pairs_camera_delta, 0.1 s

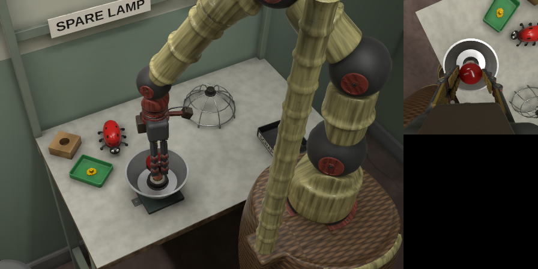R -121 68 1413, -4 68 73, -24 -72 65, 58. Camera 1241, 4 -68 -74

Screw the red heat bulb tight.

position x=+1 y=+0 z=+0 rotation rx=-0.9 ry=+19.4 rz=+20.3 grip=-3
